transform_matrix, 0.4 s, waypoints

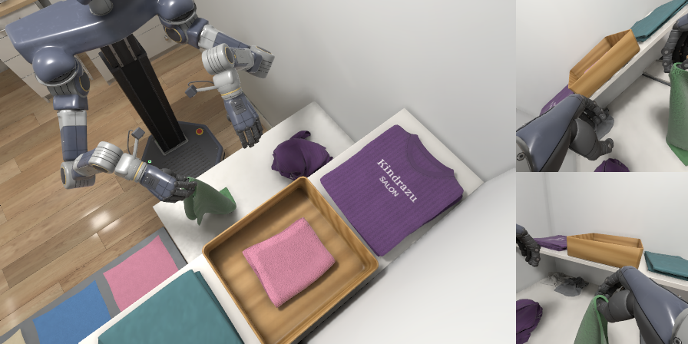R 588 -69 408, 19 61 -77, 95 9 31, 0, tips 15 43 122, 22 57 126, 4 56 125, -13 51 122, -27 53 109. L 568 134 439, 18 -2 -98, -98 13 -18, 37, tips 15 -21 124, 21 -73 126, 4 -72 125, -13 -73 122, -28 -75 110. Base. Camera 963 -87 1286, -30 21 -93, 58 81 0
right matrix: -0.253 0.948 0.194 0.588 0.789 0.086 0.608 -0.069 0.559 0.307 -0.770 0.408; gripper: 0.000; thumb: 0.015 0.043 0.122; index: 0.022 0.057 0.126; middle: 0.004 0.056 0.125; ring: -0.013 0.051 0.122; little: -0.027 0.053 0.109
left matrix: -0.135 -0.975 0.176 0.568 -0.991 0.134 -0.018 0.134 -0.006 -0.177 -0.984 0.439; gripper: 0.037; thumb: 0.015 -0.021 0.124; index: 0.021 -0.073 0.126; middle: 0.004 -0.072 0.125; ring: -0.013 -0.073 0.122; little: -0.028 -0.075 0.110
base: 0.000 0.000 0.000

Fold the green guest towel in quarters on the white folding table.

right matrix: -0.251 0.957 0.147 0.584 0.879 0.161 0.449 -0.075 0.406 0.242 -0.881 0.432; thumb: 0.017 0.059 0.116; index: 0.020 0.045 0.121; middle: 0.004 0.051 0.123; ring: -0.013 0.052 0.122; little: -0.027 0.054 0.109
left matrix: -0.335 -0.932 0.140 0.563 -0.940 0.321 -0.113 0.158 0.060 -0.169 -0.984 0.425; gripper: 0.034; thumb: 0.015 -0.022 0.124; index: 0.021 -0.071 0.126; middle: 0.004 -0.071 0.125; ring: -0.013 -0.072 0.122; little: -0.028 -0.074 0.110
